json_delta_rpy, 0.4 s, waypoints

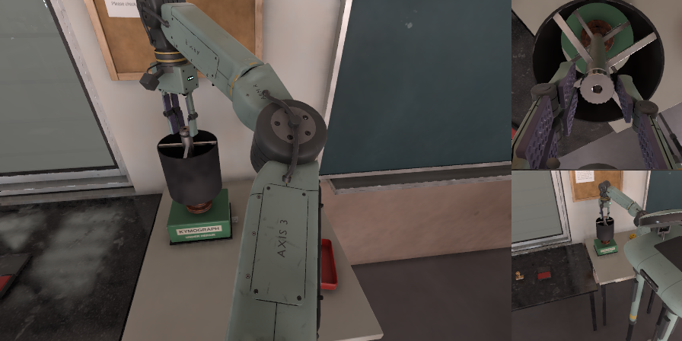R 813 -22 350, 0 0 -100, -71 -71 0, 39. Base. Camera 239 -26 614, 77 -24 -59, -30 -95 0

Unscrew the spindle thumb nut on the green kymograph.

{"arm": {"position": {"x": 0.0, "y": 0.2, "z": 0.8}, "rotation": {"roll": -0.1, "pitch": 0.0, "yaw": -51.8}}, "base": {"forward": -0.1, "left": 0.0, "turn_left": 0.0}}
